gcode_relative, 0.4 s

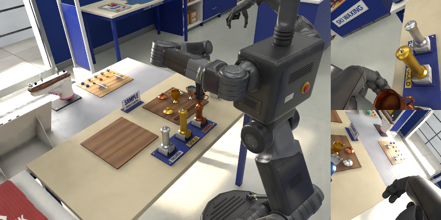R 520 -398 375, 1 0 -100, 71 71 0, 69, tips 15 5 124, 23 89 126, 7 88 126, -10 40 66, -21 39 60. L 336 61 190, -1 -1 -100, 72 -69 0, 46, tips 15 -16 124, 23 -77 126, 6 -77 125, -10 -43 56, -22 -42 51. Base. Camera -517 865 926, 67 -47 -58, -60 -80 -6

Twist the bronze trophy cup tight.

T1 G91 G1 X0.0 Y0.3 Z0.1 A0.0 B0.0 C0.0 S69.2
T2 G91 G1 X0.4 Y0.0 Z6.3 A0.1 B0.1 C-6.6 S50.1
T2 M100 (thumb) 0.9 24.1 5.0
T2 M100 (index) 1.5 -13.8 1.7
T2 M100 (middle) 0.0 -14.7 3.3
